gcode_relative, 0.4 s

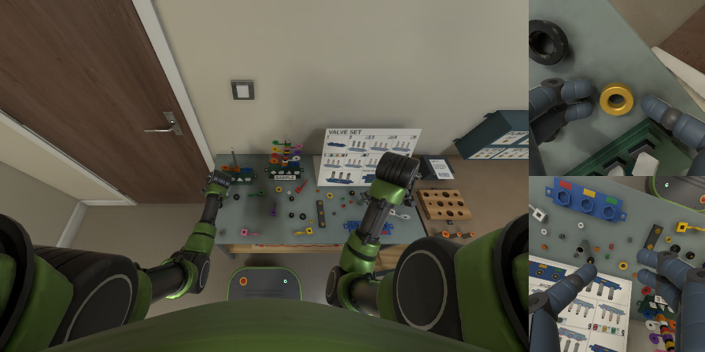R 382 -389 1063, -1 0 -100, -38 93 0, 40, tips 0 -29 145, 12 28 146, -12 28 147. L 533 221 781, 0 0 -100, 77 64 0, 43, tips 0 31 129, 12 -30 130, -12 -29 131. Base. Head 0 60. Camera 100 -1 1700, 50 0 -87, 0 -100 0

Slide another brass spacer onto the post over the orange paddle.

T1 G91 G1 X0.0 Y0.0 Z0.0 A0.0 B0.0 C0.0 S40.0
T2 G91 G1 X0.9 Y-0.3 Z-0.5 A0.0 B0.0 C0.0 S33.4
T2 M100 (thumb) 0.0 -5.1 0.0
T2 M100 (index) 0.0 5.1 0.1
T2 M100 (middle) 0.0 4.7 0.1
